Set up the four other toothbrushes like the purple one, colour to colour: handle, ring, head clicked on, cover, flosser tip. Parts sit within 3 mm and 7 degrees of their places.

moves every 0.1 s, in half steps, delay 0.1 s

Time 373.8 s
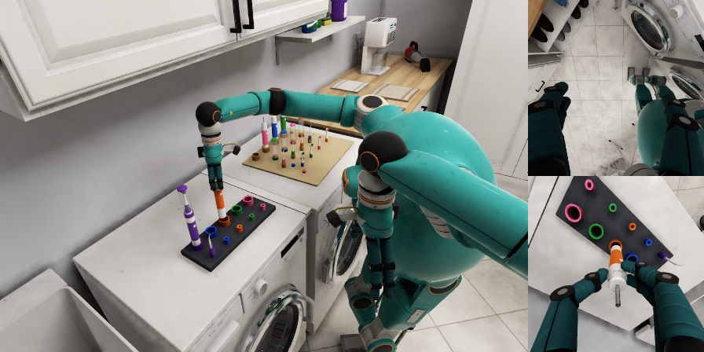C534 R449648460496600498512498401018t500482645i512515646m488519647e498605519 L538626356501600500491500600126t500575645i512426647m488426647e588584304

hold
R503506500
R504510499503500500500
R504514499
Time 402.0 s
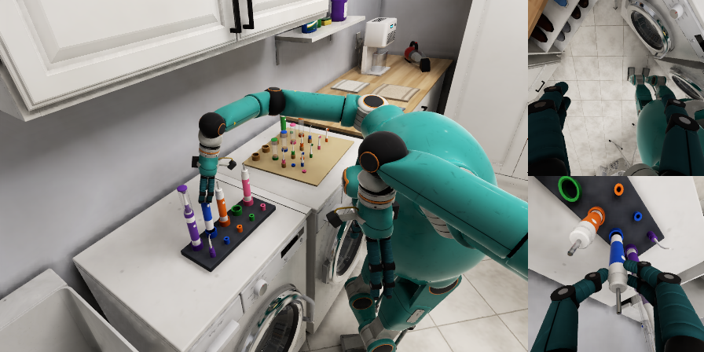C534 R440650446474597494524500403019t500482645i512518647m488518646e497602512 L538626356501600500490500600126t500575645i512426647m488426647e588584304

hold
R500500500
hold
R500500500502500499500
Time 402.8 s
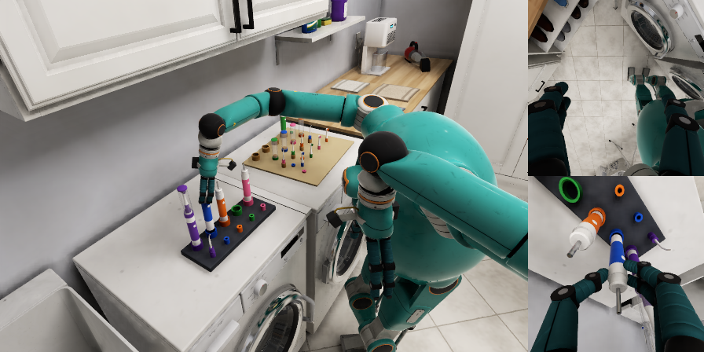C534 R440650446475597495524501403019t500482645i512518647m488518646e497602512 L538626356501600500490500600126t500575645i512426647m488426647e588584304

R500516500
R500516500e500500503
R500520500
R501520502
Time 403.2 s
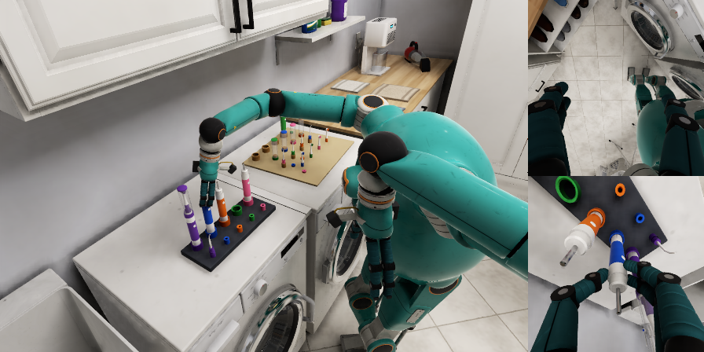C534 R440654446475597495524501403019t500482645i512518647m488518646e497603513 L538626356501600500491500600126t500575645i512426647m488426647e588584304

R501520502
R498516501
R500508500
hold
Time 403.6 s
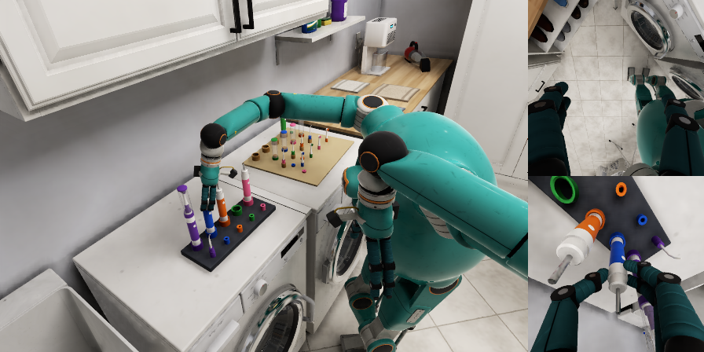C534 R440657446475597495524501403019t500482645i512518647m488518646e497605513 L538626356501600500490500600126t500575645i512426647m488426647e588584304

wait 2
Rt500504499i500496499m500497500
R500500500t500499500i500499500m500500501
Rt500498500i500502500m500501500
Rt500497500i500503500m500503500
Rt500497500i500504500m500504500
R500498500t500492500i500508500m500508500
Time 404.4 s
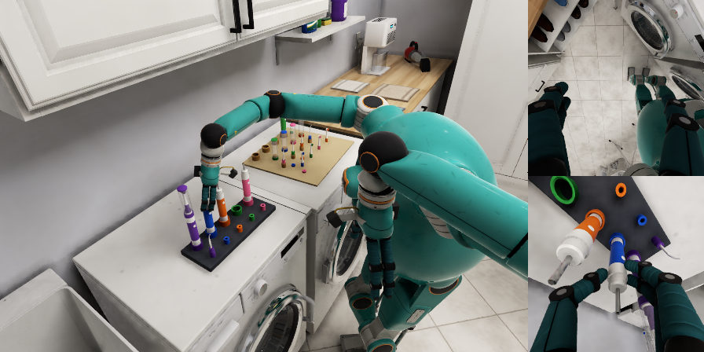C534 R440658446475597495524501403024t500479646i512521647m488521647e497605513 L538626356501600500491500600126t500575645i512426647m488426647e588584304

R500488500m500507500
R500474500
R500452500i500501500m500501500
R500434500499500498500
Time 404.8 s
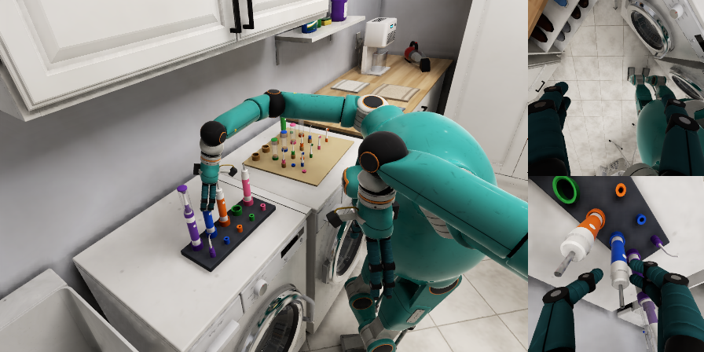C534 R441654446475597495524501403038t500472646i512527647m488528647e497602513 L538626356501600500490500600126t500575645i512426647m488426647e588584304

R498428501
R502432506
R509442521
R514456540
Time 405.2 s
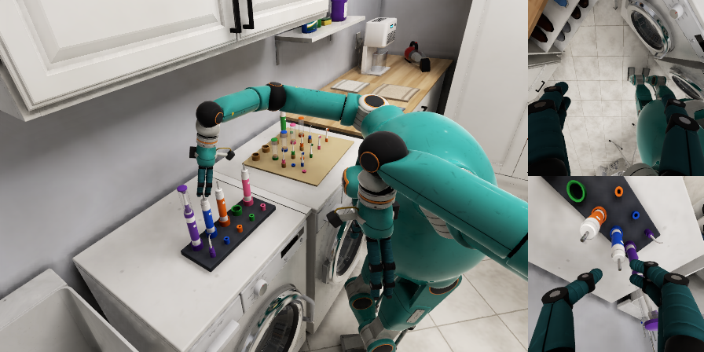C534 R441638448476597494524500403038t500472646i512527647m488527647e498595513 L538626356501600500490500600126t500575645i512426647m488426647e588584304

R523468564
R531476586
R535486598
R536492599
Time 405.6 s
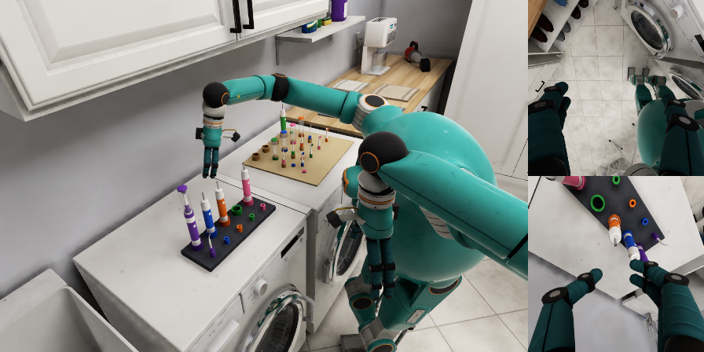C534 R446632463475597494524500403038t500472646i512527647m488527647e504593530 L538626356501600500491500600126t500575645i512426647m488426647e588584304

R538498601
R538500598500498500500
R538502601
R536504599
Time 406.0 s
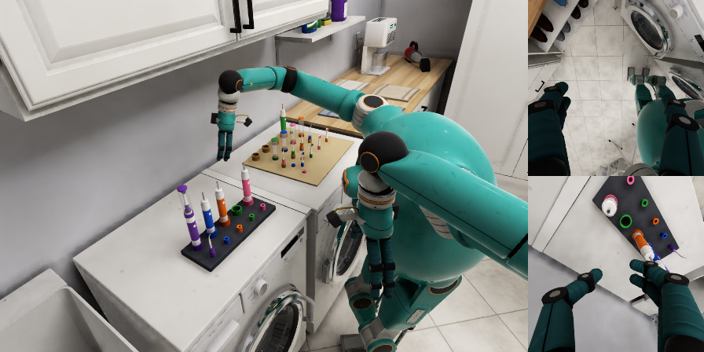C534 R454631483475597494524500403038t500472646i512527647m488527647e513593545 L538626356501600500490500600126t500575645i512426647m488426647e588584304

R538506598502498499500
R538504598
R538504598e581488555
R538506601500498500500
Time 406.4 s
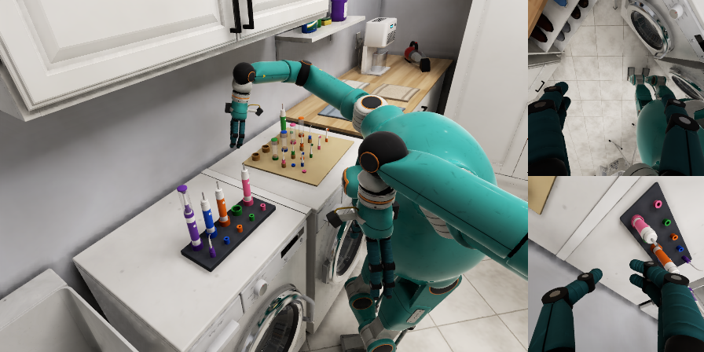C534 R463632508476597494525500403038t500472646i512527647m488527647e534592563 L538626356501600500490500600126t500575645i512426647m488426647e588584304

R539506599501498502500
R539504599
R538502598500498500500
R539502599
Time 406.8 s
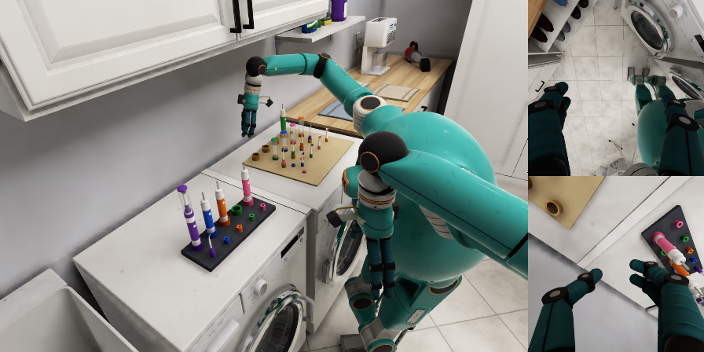C534 R470634527475597493526500404038t500472646i512527647m488527647e548591570 L538626356501600500490500600126t500575645i512426647m488426647e588584304

R541502601500498500500
R539500599
R541498601503498500500
R541498598
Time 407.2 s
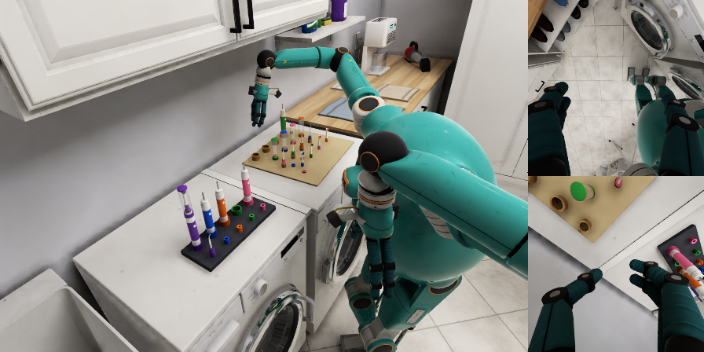C534 R480634552475597492528499404038t500472646i512527647m488527647e570586573 L538626356501600500490500600126t500575645i512426647m488426647e588584304

R541498598
R541498601
R541496601e536498499
R541496598e527502501
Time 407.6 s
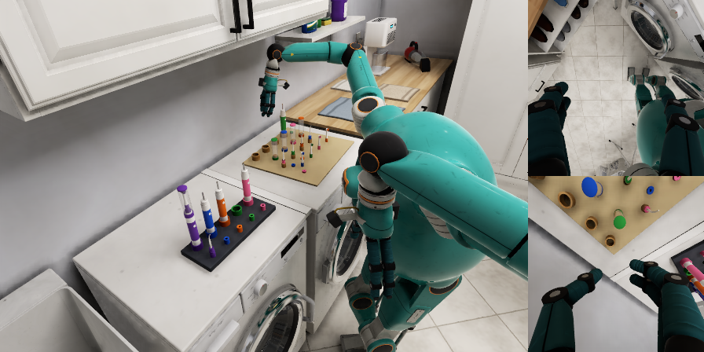C534 R488634571475597492529499404038t500472646i512527647m488527647e578584573 L538626356501600500490500600126t500575645i512426647m488426647e588584304

R541496598503498500500e518500501
R539498599
R538498598
R540498597
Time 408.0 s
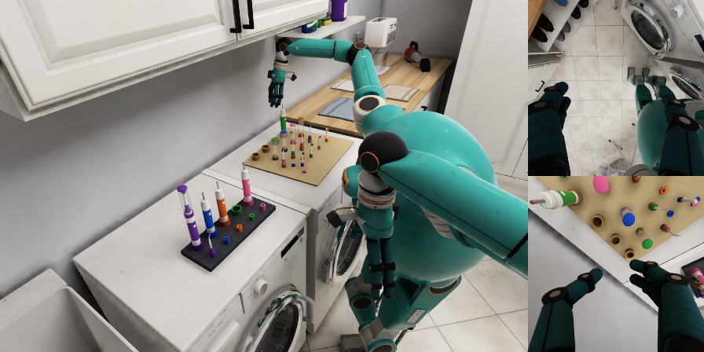C534 R497633593475597492530500405038t500472646i512527647m488527647e582584573 L538626356501600500490500600126t500575645i512426647m488426647e588584304

R541502598
R538508595
R530518579
R522526559
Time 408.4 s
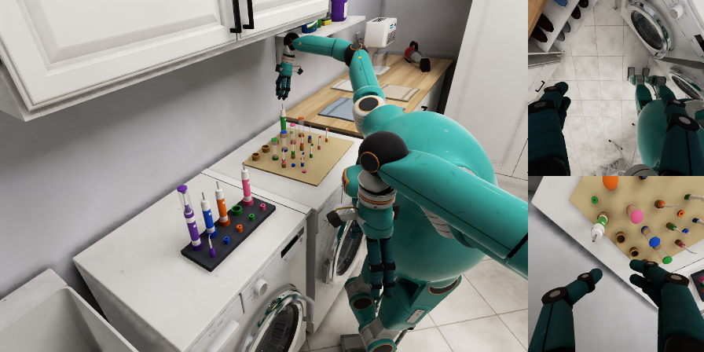C534 R505634615475596491530499405038t500472646i512527647m488527647e579585573 L538626356501600500490500600126t500575645i512426647m488426647e588584304

R513532536
R508534517
R502524506
R500512500
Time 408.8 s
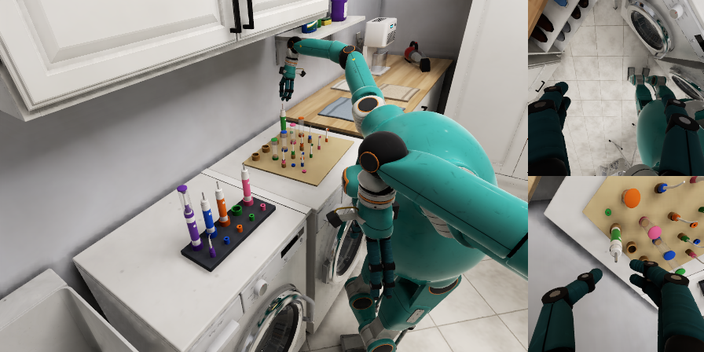C534 R509641624475597491530499405038t500472646i512527647m488527647e575587574 L538626356501600500490500600126t500575645i512426647m488426647e588584304

R499506498
R500504500
hold
R500502500
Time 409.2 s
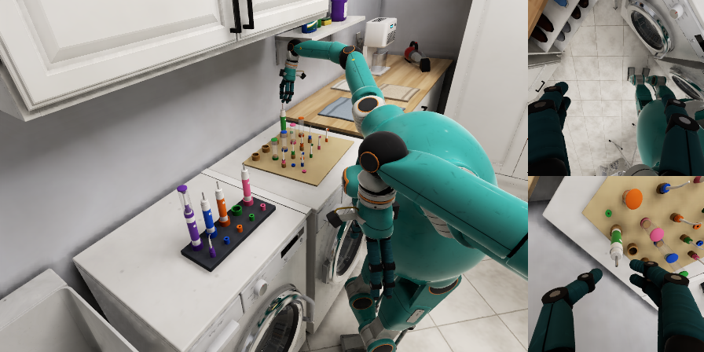C534 R509643624475597492530499405038t500472646i512527647m488527647e575587574 L538626356501600500490500600126t500575645i512426647m488426647e588584304

hold
hold
hold
R497510500
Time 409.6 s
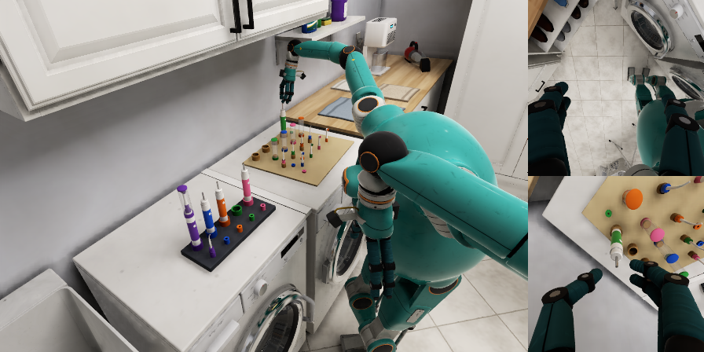C534 R509643624475597492530499405038t500472646i512527647m488527647e575587574 L538626356501600500490500600126t500575645i512426647m488426647e588584304

R496524498
R496546498
R497560500
R498560501
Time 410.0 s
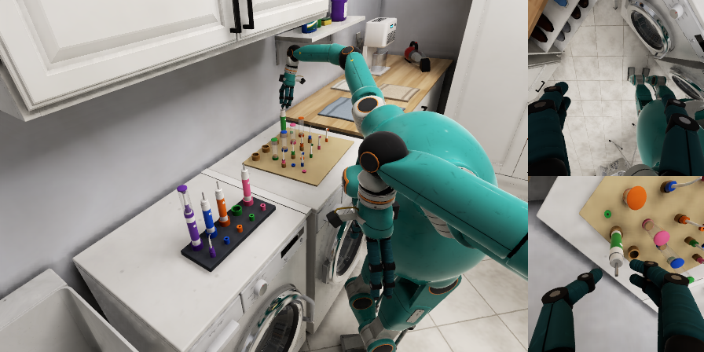C534 R508652623475597492530499405038t500472646i512527647m488527647e575588574 L538626356501600500491500600126t500575645i512426647m488426647e588584304

R501552502
R501536502
R500518500
R499510498502500499500
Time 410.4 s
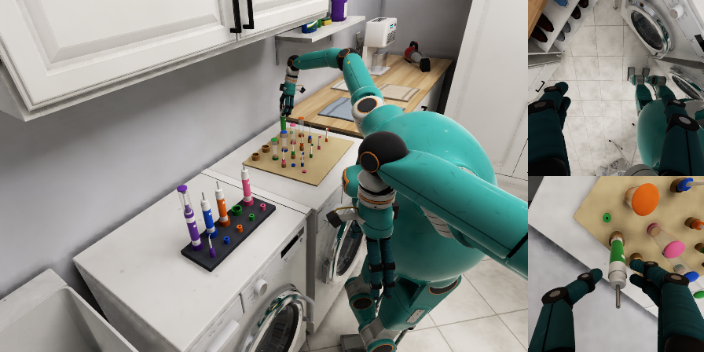C534 R508660623475596491530499405038t500472646i512527647m488527647e573589575 L538626356501600500490500600126t500575645i512426647m488426647e588584304

R500506500
R500504500
hold
hold
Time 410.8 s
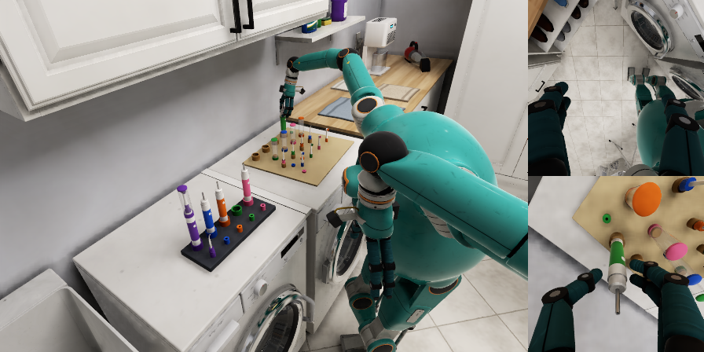C534 R508661623476597492530500405038t500472646i512527647m488527647e573589575 L538626356501600500490500600126t500575645i512426647m488426647e588584304

hold
hold
hold
R500498500
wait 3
R496500501t500506500i500493500m500495500
R493500501
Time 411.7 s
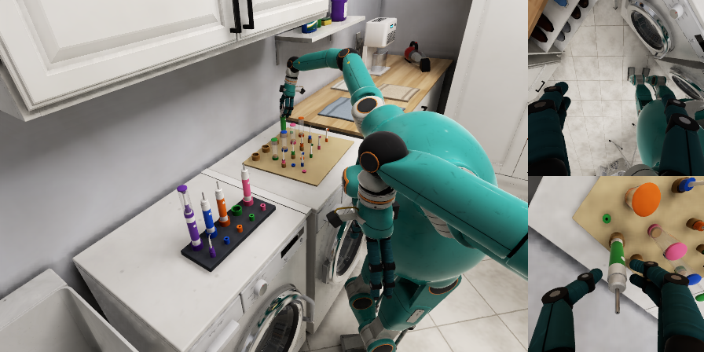C534 R508661623476597492530500405038t500472646i512527647m488527647e573589575 L538626356501600500490500600126t500575645i512426647m488426647e588584304

Rt500506500i500493499m500494500
Rt500506500i500493499m500494500
Rt500506500i500494500m500495500
Rt500506500i500495500m500494500
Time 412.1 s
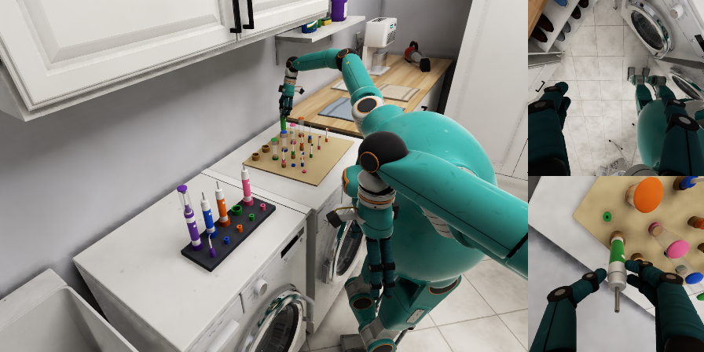C534 R507661623476597492530500405024t500479646i512519647m488521647e572589575 L538626356501600500490500600126t500575645i512426647m488426647e588584304

Rt500500499i500500499m500494500
Rt500503499i500497499m500498500
Rt500507497i500494498m500497498
Rt500510497i500493498m500497498
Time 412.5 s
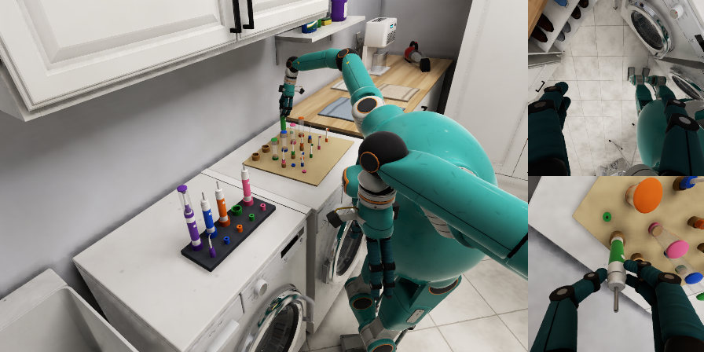C534 R507661623476597492530500405020t500480646i512518647m488517647e573589575 L538626356501600500490500600126t500575645i512426647m488426647e588584304

Rm500496498
Rt500508497
Rt500507498
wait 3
R500492500
R500484500
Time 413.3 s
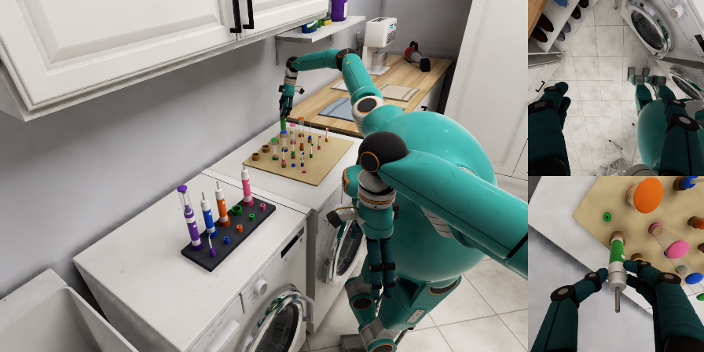C534 R507661623476597492530499405019t500482646i512518647m488518647e573589575 L538626356501600500490500600126t500575645i512426647m488426647e588584304

R500476500
R500470500
R500472500
R502482499t500509497i500492498m500494498
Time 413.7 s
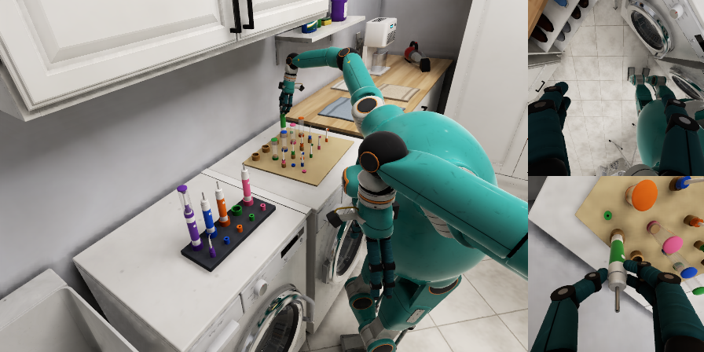C534 R507656623476597492530500405019t500482646i512518647m488518647e573588574 L538626356501600500490501600126t500575645i512426647m488426647e588584304

R500488500
R500492500t500510496i500491497
hold
Rm500493498
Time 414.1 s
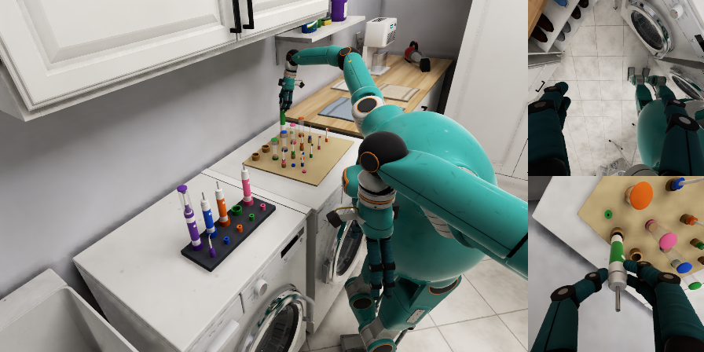C534 R507653623476597492530500405019t500482646i512518647m488517647e574588574 L538626356501600500490500600126t500575645i512426647m488426647e588584304

R500498500t500509497
hold
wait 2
R499486498e506506501
R496472495
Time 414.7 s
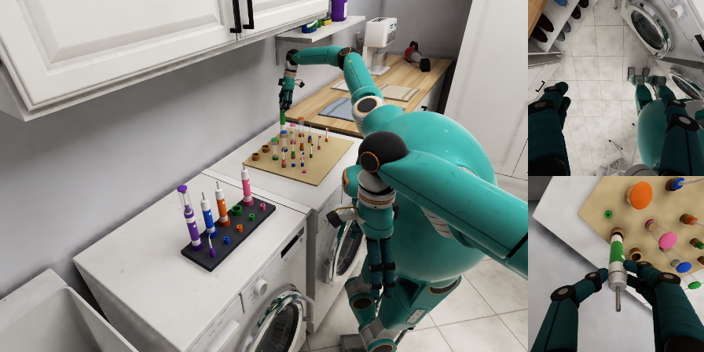C534 R507653623476597492530500405019t500482646i512518647m488517647e574588574 L538626356501600500490500600126t500575645i512426647m488426647e588584304

R489460483
R476454468498500501500
R460456447
R448466429
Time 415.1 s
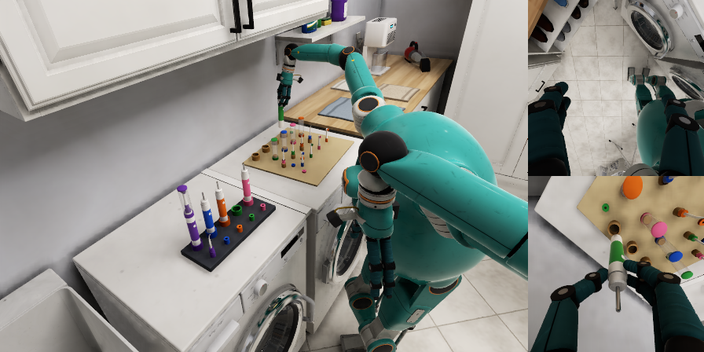C534 R504645620475597492530500405019t500482646i512518647m488517647e575588574 L538626356501600500490501600126t500575645i512426647m488426647e588584304

R442476416
R444484409
R448490403
R452490400497502500500
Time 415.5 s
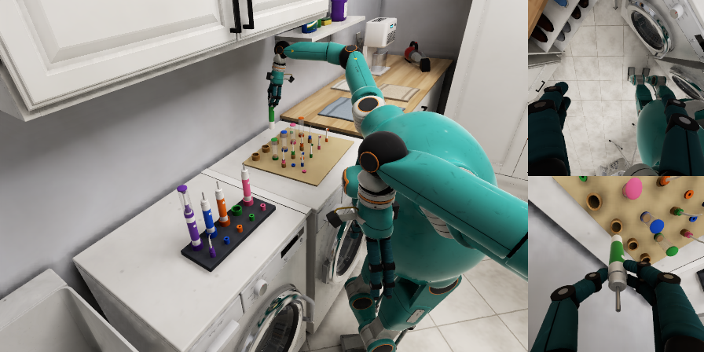C534 R491639600475597493530500404018t500482646i512518647m488517647e575586573 L538626356501600500490501600126t500575645i512426647m488426647e588584304

R461490398
R467490398
R470488393499502498500
R473488393
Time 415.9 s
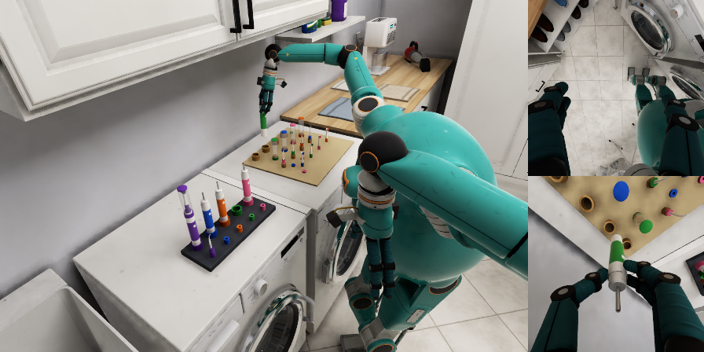C534 R484637580476597493529500404018t500482646i512518647m488517647e573586573 L538626356501600500490501600126t500575645i512426647m488426647e588584304

R473492393
R473494393
R470496396499502498500
R465500397
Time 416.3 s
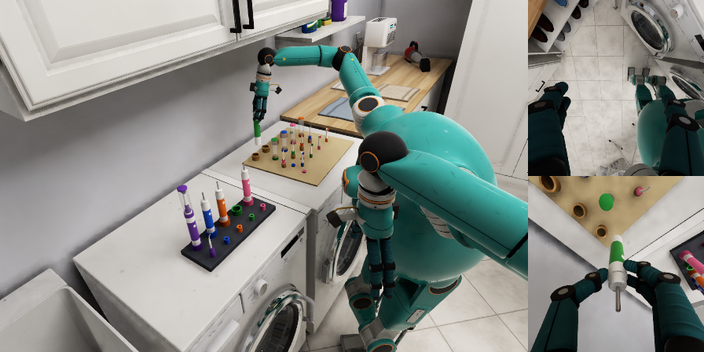C534 R478635556476597494527501404018t500482646i512518647m488517647e566587573 L538626356501600500490501600126t500575645i512426647m488426647e588584304

R461504398e430512487
R455508400497502500500
R452508403
R452514403499502498500
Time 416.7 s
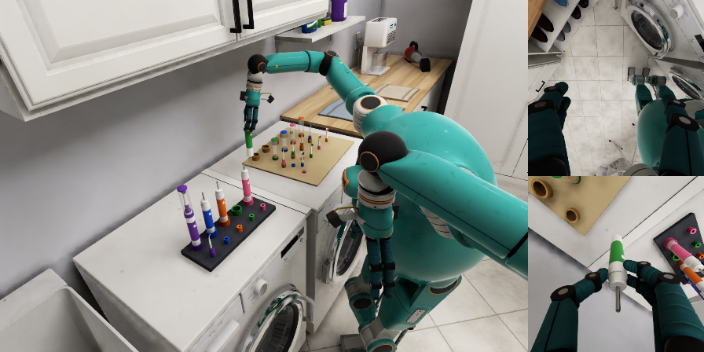C534 R468636531477597494526500403018t500482646i512518647m488517647e545591569 L538626356501600499490501600126t500575645i512426647m488426647e588584304

R453510404
R455508400
R463504397499500498500
R473500396e428502443
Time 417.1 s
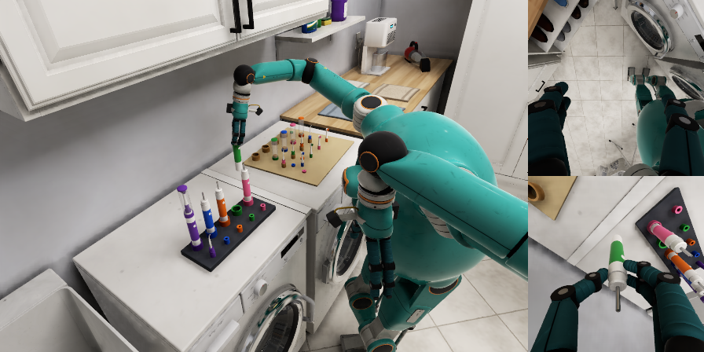C534 R458638509477597494525500403018t500482646i512518647m488517647e527594559 L538626356501600499490501600126t500575645i512426647m488426647e588584304

R487494395e441492443
R500490395
R510496402
R516510418
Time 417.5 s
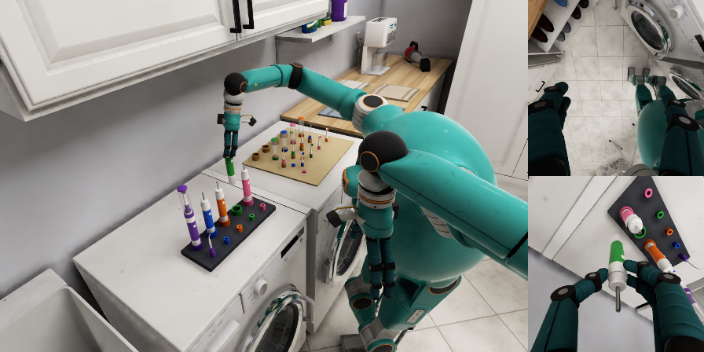C534 R456636486477597494525500403018t500482646i512518647m488517647e515593546 L538626356501600499490501600126t500575645i512426647m488426647e588584304

R516524441
R514538463
R508546481
R504544492
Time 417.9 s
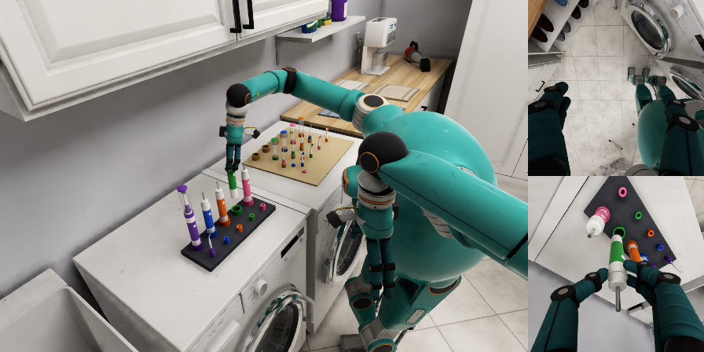C534 R459643474477597495525500403018t500482646i512518647m488517647e511596542 L538626356501600500491501600126t500575645i512426647m488426647e588584304

R502530499
R500514500
R500504500
R500504500
